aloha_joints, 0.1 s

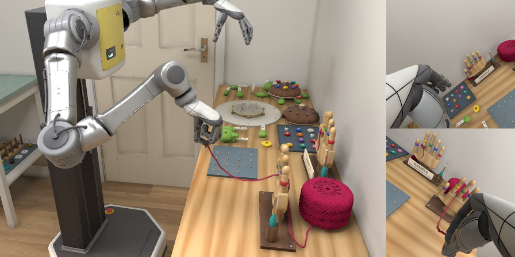R joints 15 50 -15 132 39 -92 40, 544 -336 219, -6 0 -100, 100 7 -6, 0, tips 19 45 123, 20 57 124, 7 48 68, -11 47 60. L joints 85 54 -61 135 67 -99 95, 556 85 440, 0 0 -100, -100 0 0, 104, tips 9 10 133, 25 -112 135, 6 -113 135, -11 -113 131. Torso joints 816. Base. Camera 720 -1289 731, -20 88 -43, 98 22 0
[1.488, 0.946, -1.058, 2.352, 1.163, -1.730, 1.654, 1.00, 0.009, 0.010, 0.133, 0.025, -0.112, 0.135, 0.006, -0.113, 0.135, -0.011, -0.113, 0.131, 0.270, 0.877, -0.254, 2.296, 0.675, -1.598, 0.699, 0.00, 0.019, 0.045, 0.123, 0.020, 0.057, 0.124, 0.007, 0.048, 0.068, -0.011, 0.047, 0.060, 0.816, 0.000, 0.000, 0.000]

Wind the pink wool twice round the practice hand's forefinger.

[1.488, 0.947, -1.058, 2.353, 1.164, -1.730, 1.655, 1.00, 0.009, 0.010, 0.133, 0.025, -0.112, 0.135, 0.006, -0.113, 0.135, -0.011, -0.113, 0.131, 0.331, 0.828, -0.289, 2.208, 0.556, -1.481, 0.670, 0.00, 0.020, 0.055, 0.119, 0.021, 0.047, 0.119, 0.007, 0.048, 0.068, -0.011, 0.047, 0.060, 0.816, 0.000, 0.000, 0.000]
